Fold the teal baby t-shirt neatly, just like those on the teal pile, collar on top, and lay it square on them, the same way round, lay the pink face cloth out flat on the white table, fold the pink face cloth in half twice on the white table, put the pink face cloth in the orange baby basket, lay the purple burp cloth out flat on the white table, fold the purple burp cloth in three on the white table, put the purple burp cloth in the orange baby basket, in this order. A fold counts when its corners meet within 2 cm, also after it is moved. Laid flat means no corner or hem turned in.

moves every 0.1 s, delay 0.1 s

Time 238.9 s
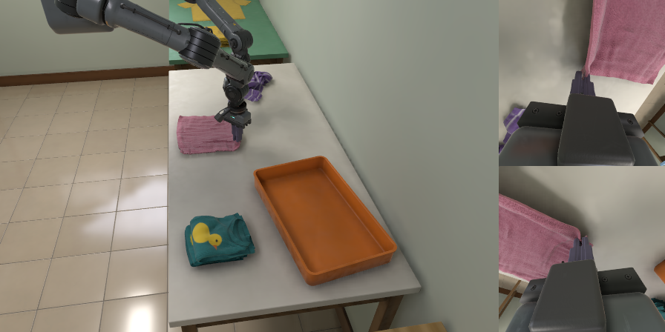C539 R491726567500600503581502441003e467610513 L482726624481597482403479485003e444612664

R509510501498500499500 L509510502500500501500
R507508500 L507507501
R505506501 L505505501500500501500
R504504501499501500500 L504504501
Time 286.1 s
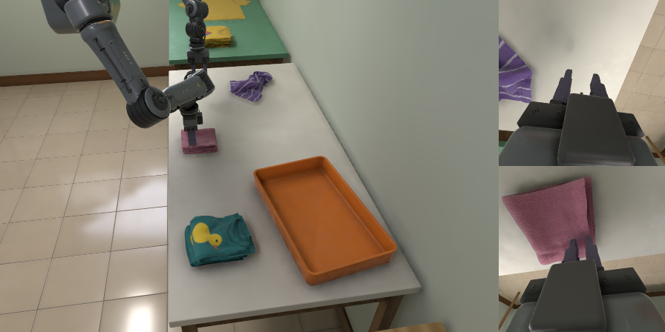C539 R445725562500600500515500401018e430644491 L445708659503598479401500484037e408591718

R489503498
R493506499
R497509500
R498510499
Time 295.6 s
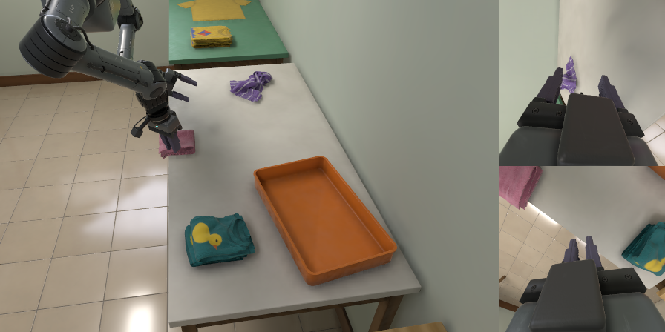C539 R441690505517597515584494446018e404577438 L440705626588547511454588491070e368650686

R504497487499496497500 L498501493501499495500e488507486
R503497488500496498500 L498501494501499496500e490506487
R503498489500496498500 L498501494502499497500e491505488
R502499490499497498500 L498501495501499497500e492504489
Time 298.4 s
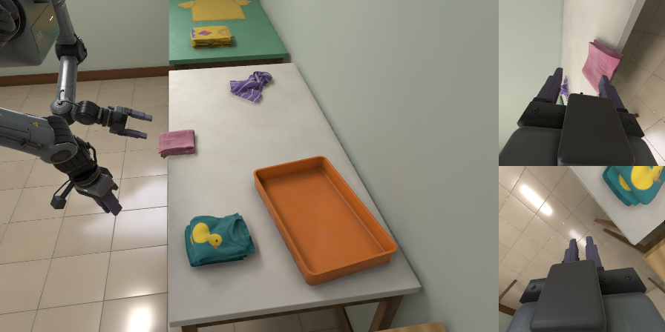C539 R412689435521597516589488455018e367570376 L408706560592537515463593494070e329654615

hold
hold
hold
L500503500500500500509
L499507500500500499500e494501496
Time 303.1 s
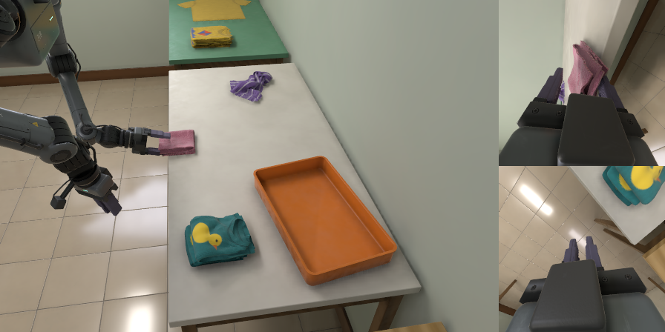C539 R412689435520597516589488455018e367570376 L423728563595526515474597496069e326659597

L498504499
L499504500500500500495
L499505501
L499504500500500500495
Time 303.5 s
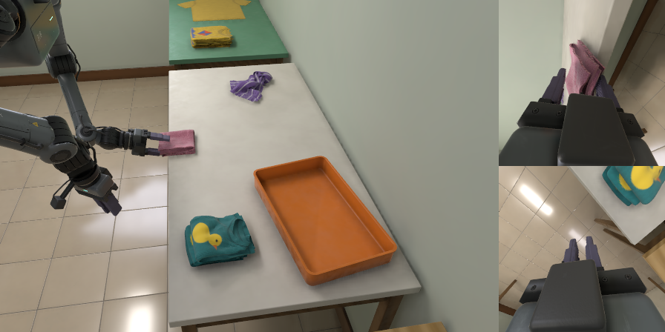C539 R412689435520597516589488455018e367570376 L422730563595526515474597496059e326660595

L499503499
L499503499500500500495
L499502500
L499501500500500500495
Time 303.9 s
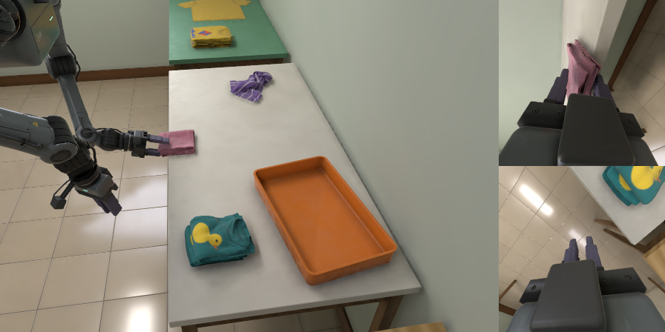C539 R412689435520597516589488455018e367570376 L422731563595526515474597496049e327660594

hold
L500501500500500500495
hold
L500500500500500500495
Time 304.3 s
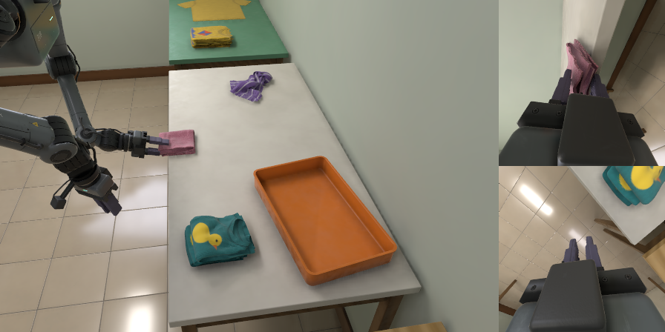C539 R412689435520597516589488455018e367570376 L422732563595526515474597496040e327660594

hold
L500500501500500500495
hold
L500500500500500500495
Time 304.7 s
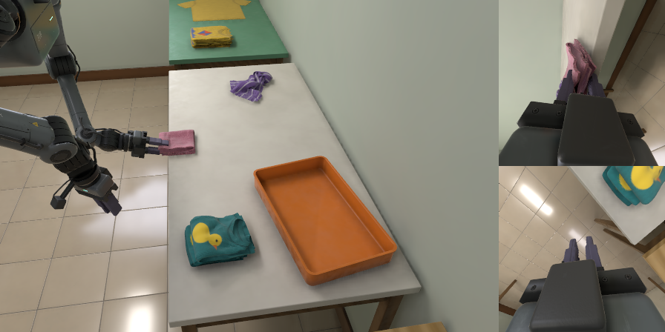C539 R412689435520597516589488455018e367570376 L422732563595526515474597496030e327660594

hold
L500500500500500500495
hold
L500500500500500500495
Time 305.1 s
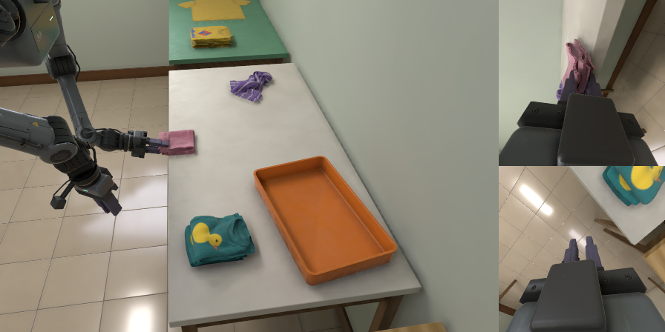C539 R412689435520597516589488455018e367570376 L422732563595526515475597496022e327660594

hold
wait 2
L500501500500500500495
hold
L500500500500500500505
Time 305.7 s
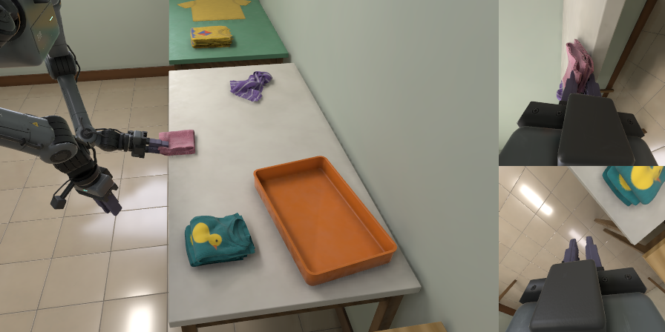C539 R412689435520597516589488455018e367570376 L422732563595526515475597496019e327660594

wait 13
L500500500499500500490
hold
hold
hold
hold
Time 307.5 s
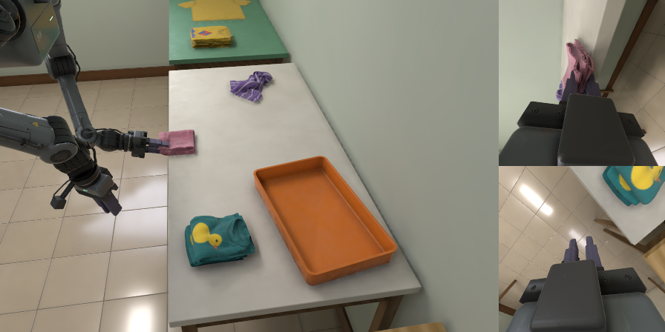C539 R412689435520597516589488455018e367570376 L422732563596525515475597496019e327660594

hold
L500500500500500501500
hold
hold
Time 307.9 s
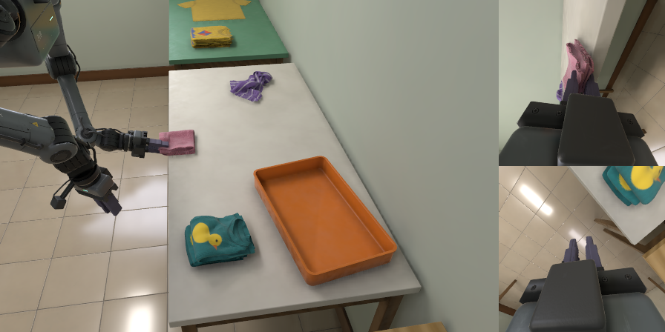C539 R412689435520597516589488455018e367570376 L422731563595526515475597496016e327660594

L499501500500500500504
L500500500
L500498500
L500497500499500501500
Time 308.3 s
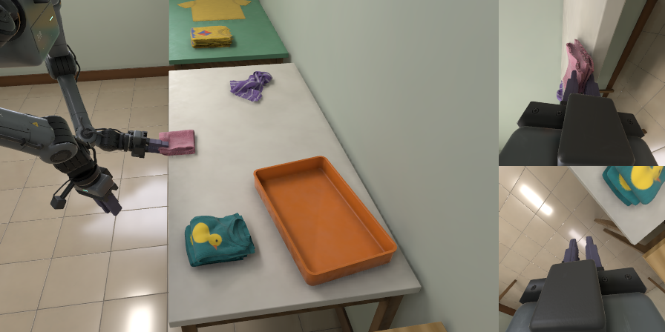C539 R412689435520597516589488455018e367570376 L422731563596525515475597496016e327660594

L500496500
L501495500500500501504
L501493499500500502500
L501492500
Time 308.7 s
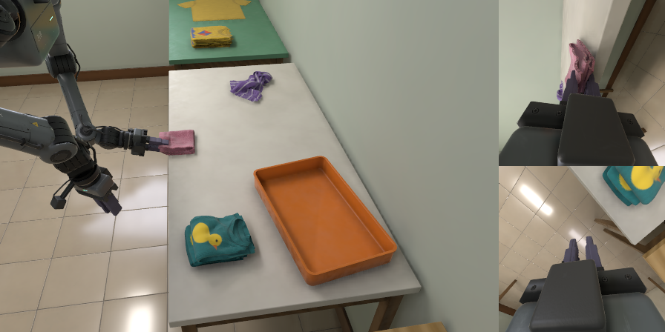C539 R412689435520597516589488455018e367570376 L422729563595527515473596496018e326660596

L502490501499500501500
L503487500499500501500
L504484500500500502500
L505481501500500503500e502496515
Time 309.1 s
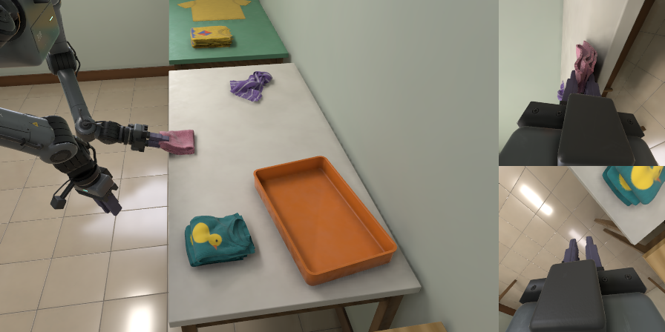C539 R412689435520597516589488455018e367570376 L423724563594530515471595495018e325659600

L507478501499500503500
L510473500499501503500
L512469499499502504500
L514466499499502504500
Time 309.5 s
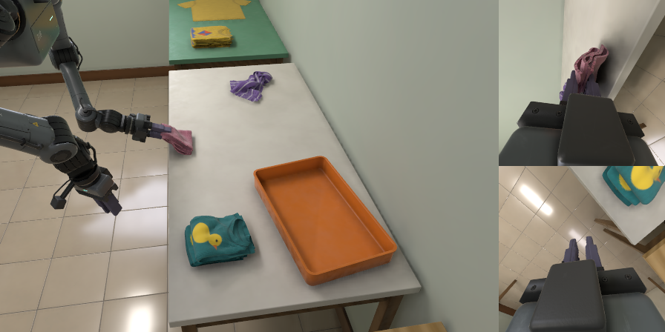C539 R412689435520597516589488455018e367570376 L426714563593535513466594495018e325657607

L515465498500502504500
L514468496500503503500
L513473495499505503500
L511477493499508503500
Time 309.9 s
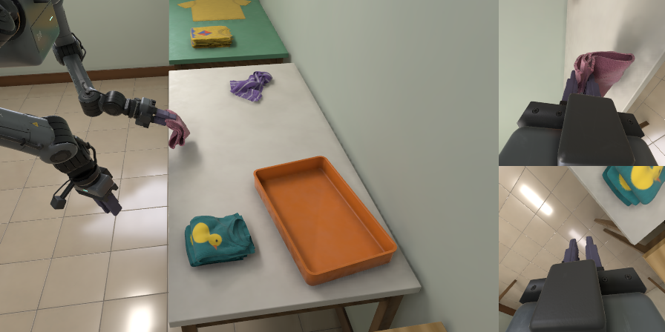C539 R412689435520597516589488455018e367570376 L433699562591540509460592496018e327655614

L509480490500510502500
L508483488500510502500
L507486487500509502500
L507488489500508502500
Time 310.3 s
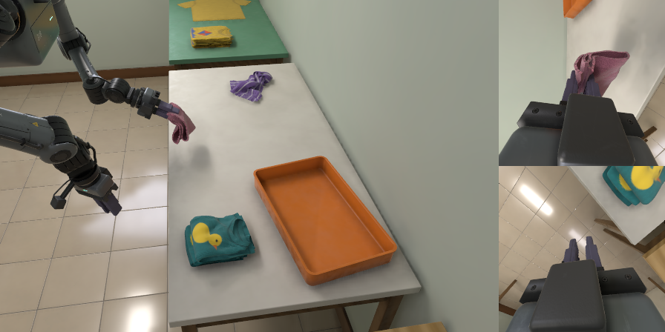C539 R412689435520597516589488455018e367570376 L436691557590544496456590502018e331652620

L505490490500507502500e511495512
L504492491500506501500
L503494492500505501500
L503495492499505501500
